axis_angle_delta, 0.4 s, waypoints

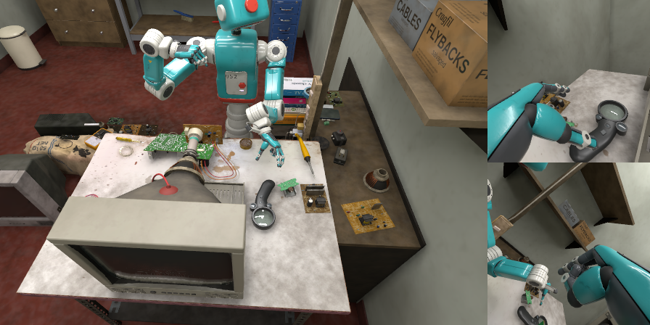R 305 -79 363, 5 63 -78, 14 77 63, 0, tips 14 29 53, 12 32 82, 4 29 49, -7 26 44, -15 26 40. L 502 130 148, 65 -18 -74, -42 -89 -15, 63, tips 10 8 81, 15 -69 82, 4 -70 82, -6 -27 44, -15 -26 39. Camera 1073 76 801, -65 -3 -76, -5 100 1

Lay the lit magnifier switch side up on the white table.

done
